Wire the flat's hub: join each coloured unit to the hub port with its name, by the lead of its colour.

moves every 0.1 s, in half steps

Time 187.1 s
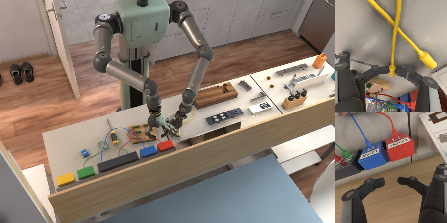C550 R508839480516592465598489518025t500478629i523600632m500520631r477601630e432762541 L525887525464592487558511419009t500516628i523407637m500490630r477411640e572786600

R505490526 L506472513t500484490i500506504m500524482r500500499
R515492553 L510462533t500483488i500507504m500526479r500502501
R524500580502502498500 L517458552t500484490i500507504m500523484r500505503
R532512595507506493500 L523462570t500488493i500507504m500518489r500507504
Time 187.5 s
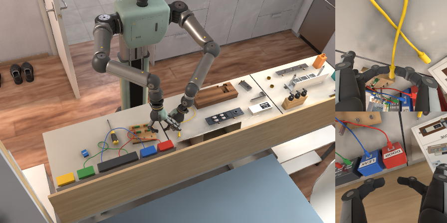C550 R512839493518592466598488517025t500478629i523600632m500520631r477601630e431762541 L528880533464592485558510419007t500515628i523416643m500490630r477416643e581782605

R540522598513508488500 L526468577t500490495i500507503m500516491r500506503
R546532591516510484500 L526474579t500488493i500504502m500519488r500503501
R549540585518512484500 L529478585t500486491m500522484r500502501
R554548576515510488500e533534504 L529482589t500484490i500502501m500525482r500502500
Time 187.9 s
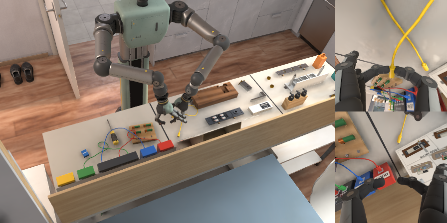C550 R523847512525594475597476506025t500478629i523600632m500520631r477601630e432769541 L534874551464592485558510419007t500515628i523421645m500490630r477421645e596779618

R559556571507506493500 L530484591t500487492i500503501m500520486r500503501
R562564557497502504500 L527488589t500490495m500515491r500503501
R564576544488498514500 L527492585t500491495e540490565
R560584527482496516500 L523498572e531488555
